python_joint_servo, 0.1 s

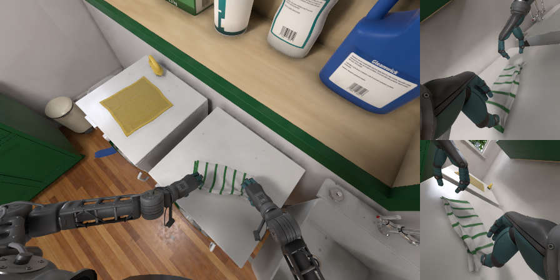R joints -29 32 -21 128 16 -40 -3, 329 -127 80, 17 10 -98, 78 59 19, 42, tips 15 18 124, 21 75 125, 4 76 125, -13 76 122. L joints 0 58 -61 131 -13 -39 50, 298 103 84, 18 -11 -98, -76 62 -21, 42, tips 15 -18 124, 21 -75 126, 4 -75 125, -13 -76 121. Torso joints 527. Base. Head 14 66. Camera 217 14 818, 39 10 -91, 24 -97 0
right.servo_j([-0.498, 0.567, -0.372, 2.233, 0.285, -0.698, -0.055])
right.gripper.move(0.042)
right.move_thumb(0.015, 0.018, 0.124)
right.move_index(0.021, 0.075, 0.125)
right.move_middle(0.004, 0.076, 0.125)
right.move_ring(-0.013, 0.076, 0.122)
left.servo_j([0.006, 1.015, -1.071, 2.282, -0.224, -0.675, 0.878])
left.gripper.move(0.042)
left.move_thumb(0.015, -0.018, 0.124)
left.move_index(0.021, -0.075, 0.126)
left.move_middle(0.004, -0.075, 0.125)
left.move_ring(-0.013, -0.076, 0.121)
torso.move(0.527)
base.move(0.000, 0.000, 0.000)
head.move(0.242, 1.154)

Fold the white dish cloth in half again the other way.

right.servo_j([-0.283, 0.617, -0.483, 2.167, 0.455, -0.815, -0.159])
right.move_thumb(0.015, 0.019, 0.124)
right.move_ring(-0.012, 0.075, 0.121)
left.servo_j([0.211, 1.005, -1.196, 2.254, 0.055, -0.662, 0.637])
left.move_thumb(0.015, -0.017, 0.124)
